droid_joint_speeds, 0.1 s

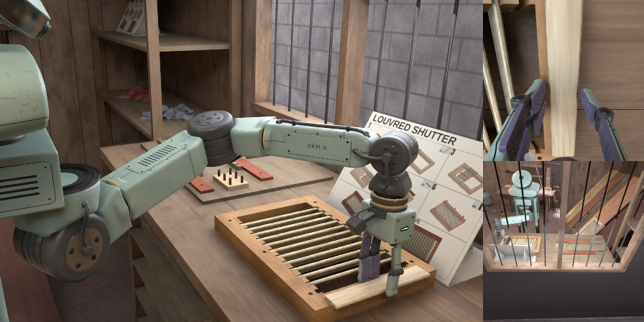R joints -28 105 88 89 -105 -92 -61, 751 -171 58, 0 -1 -100, -1 -100 1, 47. Torso joints 615. Base. Camera 168 -717 541, 44 84 -32, 89 -46 1

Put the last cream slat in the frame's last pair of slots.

[0.00, 0.08, 0.00, -0.03, -0.07, -0.01, 0.02, 0.61, 0.003, 0.000, 0.000, 0.00]
